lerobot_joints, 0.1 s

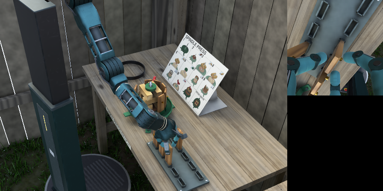R joints 93 38 39 52 -73 87, 164 -509 133, 17 -4 -98, -96 24 -18, 34, tips 0 -25 153, 22 13 153, -22 13 153. Torso joints 835. Base. Camera -620 -1279 1302, 50 60 -63, 77 -64 1
{"j1.pos": 92.8, "j2.pos": 37.7, "j3.pos": 39.4, "j4.pos": 51.8, "j5.pos": -73.3, "j6.pos": 87.1, "grip.pos": 23, "thumb_x.pos": 0.0, "thumb_y.pos": -25.4, "thumb_z.pos": 152.6, "index_x.pos": 21.8, "index_y.pos": 12.6, "index_z.pos": 152.9, "middle_x.pos": -21.8, "middle_y.pos": 12.6, "middle_z.pos": 152.9, "t1.pos": 834.5, "forward.pos": 0.0, "left.pos": 0.0, "turn_left.pos": 0.0}

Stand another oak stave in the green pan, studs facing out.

{"j1.pos": 92.8, "j2.pos": 37.6, "j3.pos": 39.5, "j4.pos": 51.8, "j5.pos": -73.3, "j6.pos": 87.1, "grip.pos": 17, "thumb_x.pos": 0.0, "thumb_y.pos": -21.5, "thumb_z.pos": 154.6, "index_x.pos": 17.8, "index_y.pos": 10.6, "index_z.pos": 153.9, "middle_x.pos": -17.9, "middle_y.pos": 10.6, "middle_z.pos": 153.9, "t1.pos": 834.5, "forward.pos": -0.2, "left.pos": 0.0, "turn_left.pos": 0.0}
